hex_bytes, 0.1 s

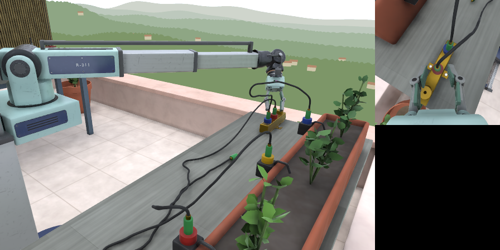R 370 395 1125, -8 77 -63, -99 0 14, 46. Base. Camera 477, 0 39 92, 100 -1 0

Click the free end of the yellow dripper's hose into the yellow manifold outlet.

7F08007C080080080084C800800800
